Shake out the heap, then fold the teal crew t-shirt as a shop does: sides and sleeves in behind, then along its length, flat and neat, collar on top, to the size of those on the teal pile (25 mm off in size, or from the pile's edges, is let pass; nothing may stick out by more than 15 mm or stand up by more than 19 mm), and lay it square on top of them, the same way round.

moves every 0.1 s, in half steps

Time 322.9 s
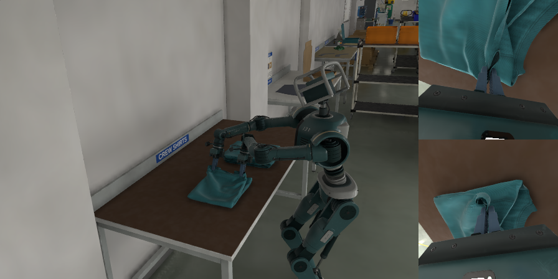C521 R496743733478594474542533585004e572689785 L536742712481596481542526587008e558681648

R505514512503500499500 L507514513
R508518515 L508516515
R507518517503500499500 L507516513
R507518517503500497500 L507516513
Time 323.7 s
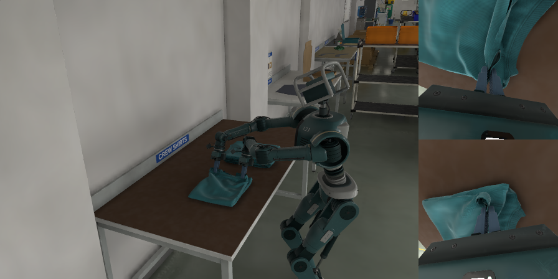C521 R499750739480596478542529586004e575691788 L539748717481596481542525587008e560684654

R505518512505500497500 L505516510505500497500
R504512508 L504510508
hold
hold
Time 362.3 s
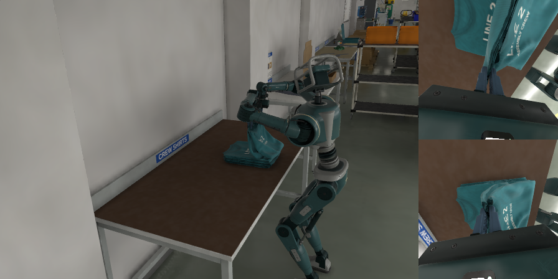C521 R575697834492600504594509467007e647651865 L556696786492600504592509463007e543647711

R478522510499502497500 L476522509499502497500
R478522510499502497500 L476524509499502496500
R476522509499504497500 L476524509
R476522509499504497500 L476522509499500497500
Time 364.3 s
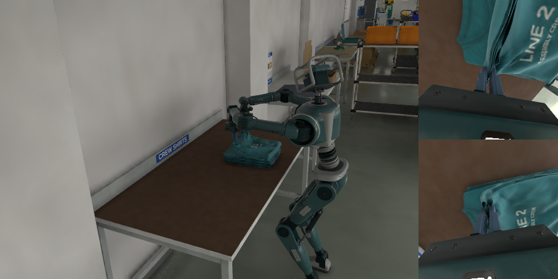C521 R553724843503600499591496459007e626664856 L532723796504600498591496459007e543664722

R488522505 L488520505499500497500
R488522505499500497500 L488522505
R488522505 L488524505
R488522505 L489522503501500498500
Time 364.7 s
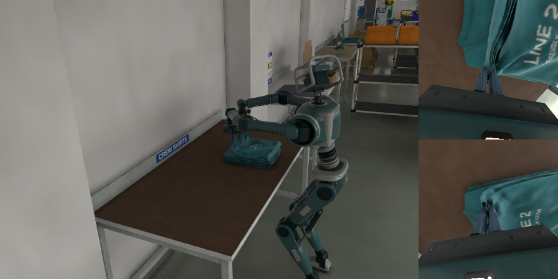C521 R551729844505600498591494459007e622667854 L530728797505600498591495459007e543667725

R488522505499500497500 L490520505
R488520505 L490520505499500497500
R493512502 L493514502
hold
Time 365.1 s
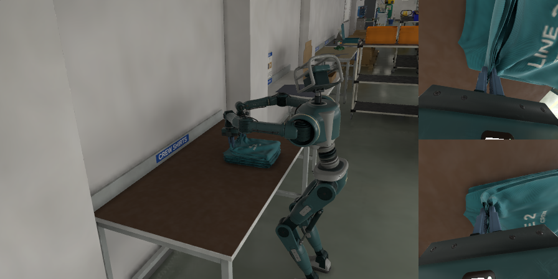C521 R549733845507600497591493460007e620669851 L528732798507600497591493460007e544670727

R500500500
hold
hold
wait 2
R497504501 L497504501
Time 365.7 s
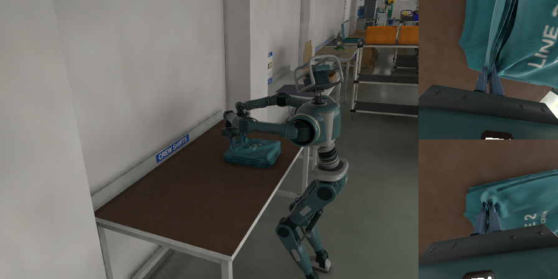C521 R549733845506600497591493460007e620669851 L528732798506600497591493460007e544670727

R497510501 L496510501
R496512501499500497500 L496514501499500497500
R496512501 L496514501
R496512499 L497512501
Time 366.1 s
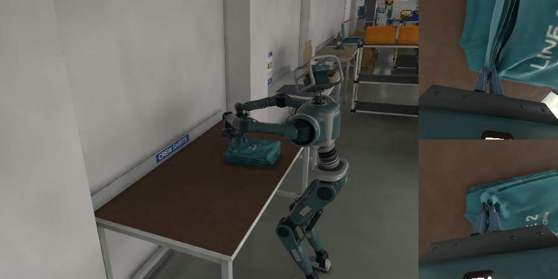C521 R548735846507600497591492460007e618671850 L527734798507600497591492460007e545671728

R496514501501500498500 L497512501
R497514501 L497512501
R497514501 L496512501
R497512501 L497512501
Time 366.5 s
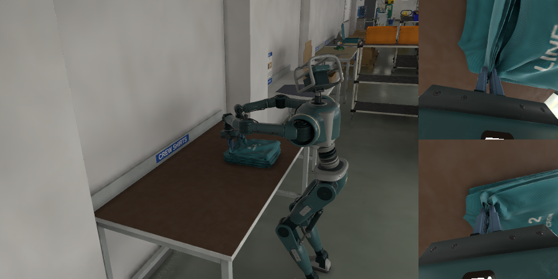C521 R547738846508600497591491460007e617672849 L526737798507600497591492460007e545673729

R498510499 L498512499
R498508499 L498508499
R500504500
hold
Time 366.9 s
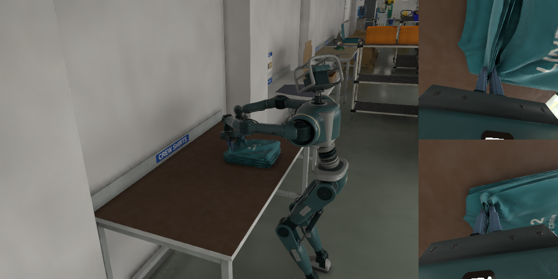C521 R547740846508600497591491460007e617673848 L526738798507600497591492460007e545674729

hold
L500502500
hold
hold
L500500500
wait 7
L500500500499500497500
hold
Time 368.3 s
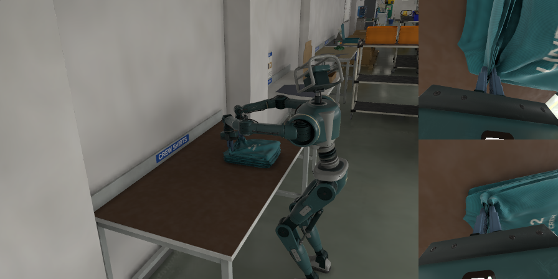C521 R547740846508600497591491460007e617673849 L526738798508600496591491460007e545674729

hold
hold
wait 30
R497500501499500502505 L497502501501500503505
R495500503499500502507 L495500503501500503507
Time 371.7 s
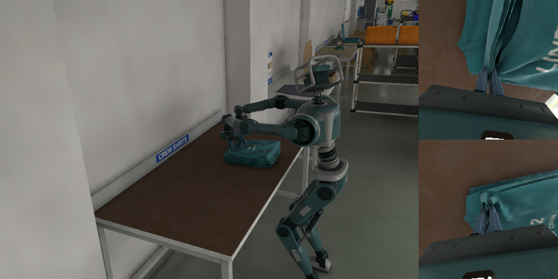C521 R547740846508600497591492460012e617673849 L526739798508600497591492460011e545674729

R495500503501500503500 L493500502501500503500
R493500502501500503508 L495498503501500503508
R493498502501500503500 L495500503501500503500
R493498502501500504510 L493500502501500504510
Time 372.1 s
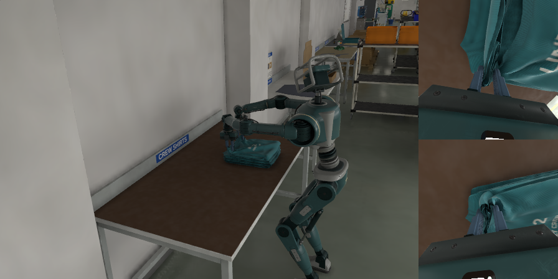C521 R546739846506600497591493460022e617673848 L525738799506600498591494460023e546674729

R492500504503500505500 L491500503503500505500
R492500506503500505511 L491498503503500505511
R488500505502500507500 L490500505502500507500
R488500505502500507500 L490500505502500507500
